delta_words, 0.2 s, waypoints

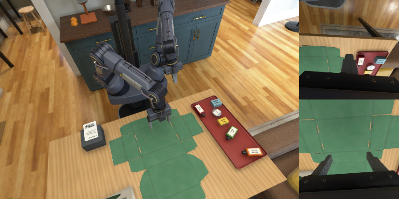R 8 733 415, 3 100 -9, 93 1 36, 90. L 118 731 720, 19 95 -23, 93 -11 35, 0. Base. Camera 901, -5 78 62, 100 6 0

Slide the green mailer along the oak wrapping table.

R down 33 near 17 tipaway 1 cw 1 L left 46 down 31 near 7 tipaway 0 open 1 B500500500
